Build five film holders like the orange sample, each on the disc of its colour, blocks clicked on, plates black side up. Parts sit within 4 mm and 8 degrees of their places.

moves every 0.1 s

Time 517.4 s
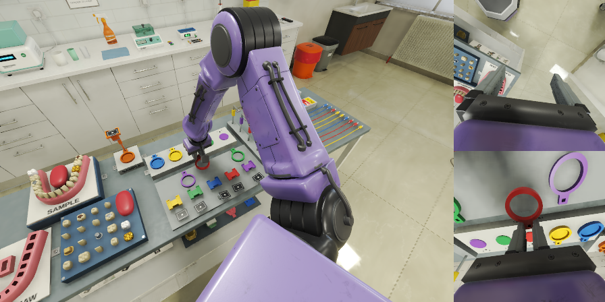C548 R469648381486597522415500447017e508525335 L367577193500600500440500420094e447506215 E447548

R470498556e500531525
R469506557501502500500e495539527
R474511549e494539523
R481511537501501501500e493534517
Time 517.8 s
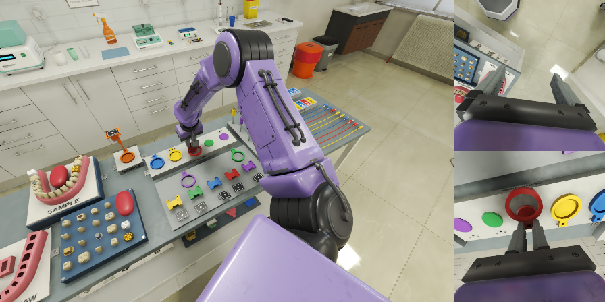C548 R460648398488597522414500449017e507536342 L368577193500600500440500420094e447506215 E447548

R489508522
hold
hold
hold
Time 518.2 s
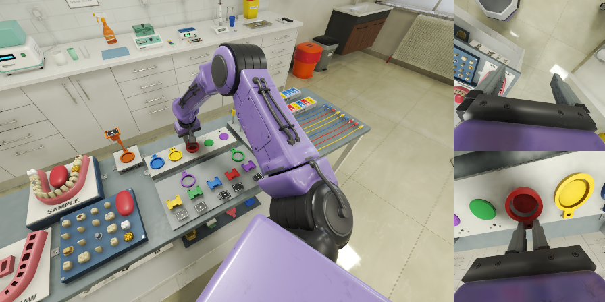C548 R457650404487597522414500449017e506541344 L367576193500600500440500420094e447506215 E447548

hold
R499504500
R499507500501501500500
R499509500
R499508500501501501517
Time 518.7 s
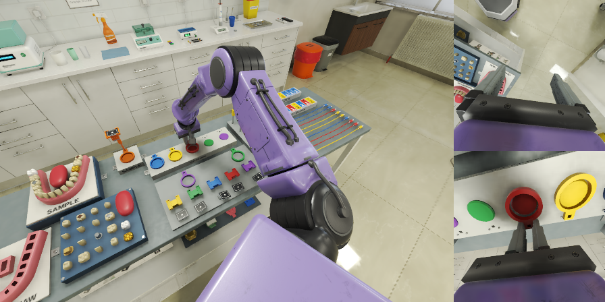C548 R457652404487596523414500450017e505542344 L368576193500600500440500420094e447506215 E447548

R500506500
hold
hold
hold
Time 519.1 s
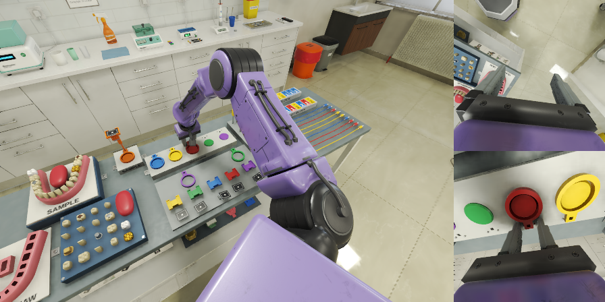C548 R457653404486596523413500450034e505543345 L367576193500600500440500420094e447506215 E447548

hold
R500488499
R502478499
R515472498500499500500
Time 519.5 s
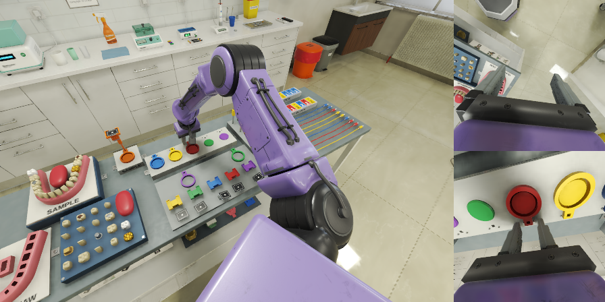C548 R457651403486596523413500450034e506541344 L368576193500600500440500420094e447506215 E447548

R532476495
R552487493499499499500
R566498491
R574507490499499499500
